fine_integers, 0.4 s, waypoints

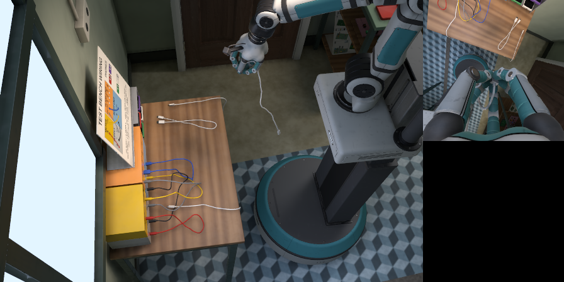R 434 -109 1272, 23 -4 -97, -53 -84 -9, 10, tips 0 -13 146, 10 -3 145, 9 12 146, -7 9 146, -10 -4 145. Base. Camera 628 781 2360, -5 -49 -87, -99 11 0
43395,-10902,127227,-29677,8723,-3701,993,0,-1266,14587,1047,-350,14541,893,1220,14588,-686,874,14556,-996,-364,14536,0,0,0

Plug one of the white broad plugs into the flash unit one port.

47397,-10709,113466,-29144,8797,-6702,51,200,133,13735,-848,147,13246,12,-563,13407,-263,282,14162,405,-251,13664,4,3,2
